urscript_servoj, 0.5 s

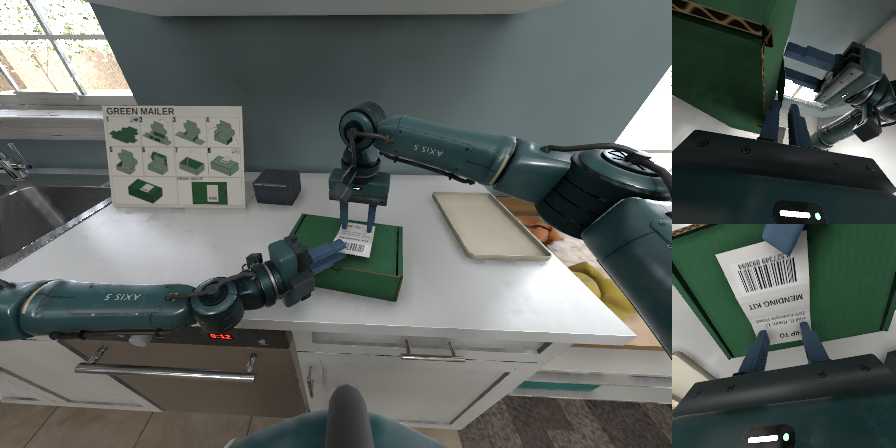R joints 97 14 -86 77 -89 96 -106, 514 -27 1003, 7 -1 -100, 18 98 0, 44. L joints 70 54 -96 134 -31 -30 12, 423 13 1009, 62 -79 -5, 5 -2 100, 13. Torso joints 360. Base. Head 2 37. Camera 115 4 1302, 80 3 -60, 4 -100 0
servoj([1.6901, 0.2396, -1.5038, 1.3523, -1.5458, 1.6721, -1.8448]) # right
rq_move(154) # right
servoj([1.2221, 0.9384, -1.6724, 2.3324, -0.5426, -0.5305, 0.2017]) # left
rq_move(224) # left
set_torso([0.360])
set_base([0.000, 0.000, 0.0000])
set_head([0.0411, 0.6450])

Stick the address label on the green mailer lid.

servoj([1.6861, 0.2350, -1.5117, 1.3510, -1.5513, 1.6708, -1.8431]) # right
servoj([1.2071, 1.0128, -1.6624, 2.3724, -0.5556, -0.4945, 0.2181]) # left
rq_move(222) # left
set_base([0.000, 0.000, -0.0001])
set_head([0.0395, 0.6451])
